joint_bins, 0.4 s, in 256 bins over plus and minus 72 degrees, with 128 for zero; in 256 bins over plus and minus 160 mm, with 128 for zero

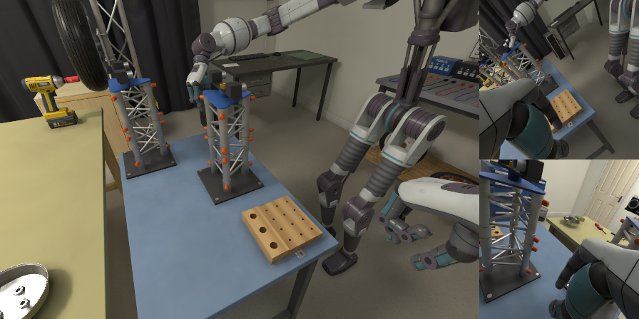R joints 41 65 -42 98 97 -49 -25, 620 -348 914, -9 23 -97, 76 64 8, 10, tips 21 37 153, 24 80 155, 9 54 93. L joints 51 83 -55 105 118 -66 -82, 483 440 965, 0 0 -100, 1 100 0, 9, tips 21 -37 153, 23 -80 155, 8 -55 93. Torso joints 546. Base. Camera 797 528 1283, -29 -75 -60, -93 36 -1

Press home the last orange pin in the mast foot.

128 144 130 139 123 129 124 20 128 128 128 128 128 128 128 128 128 128 128 128 128 128 128 128 21 128 128 128 128 128 128 128 128 128 128 128 128 128
